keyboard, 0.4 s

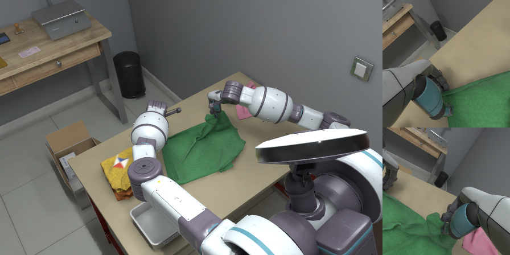R 56 1172 1279, -2 100 5, -38 -6 92, 0, tips 20 45 154, 33 60 154, 6 61 154. L -206 1273 1223, 11 97 -22, 39 -24 -89, 39, tips 22 -28 153, 30 -88 154, 6 -88 154. Base. Camera 1307, -4 70 71, 100 5 0

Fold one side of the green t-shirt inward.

R> d8 r13 s1 L> d1 w8
